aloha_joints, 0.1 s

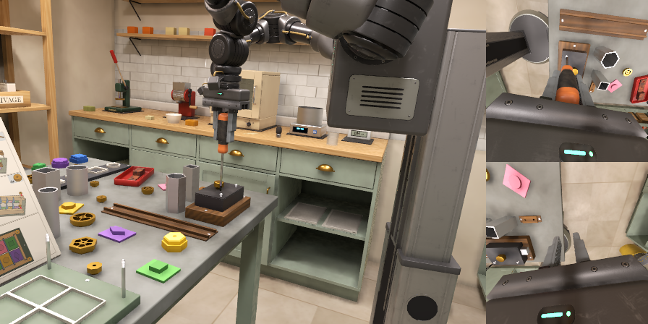R joints 108 45 -121 114 -68 4 -24, 471 -330 183, 0 0 -100, 0 -100 0, 24. L joints 110 -4 -107 116 -65 10 100, 378 -10 226, 0 0 -100, 94 -33 0, 29. Torso joints 876. Base. Camera 149 869 388, 19 -95 -24, -97 -21 7
[1.927, -0.073, -1.872, 2.020, -1.127, 0.183, 1.745, 0.26, 1.877, 0.793, -2.111, 1.997, -1.195, 0.066, -0.413, 0.22, 0.876, 0.000, 0.000, 0.000]

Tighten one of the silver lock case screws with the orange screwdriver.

[1.904, -0.066, -1.845, 2.019, -1.163, 0.176, 2.263, 0.00, 1.879, 0.793, -2.110, 1.998, -1.196, 0.068, -0.412, 0.22, 0.875, 0.000, 0.000, 0.000]
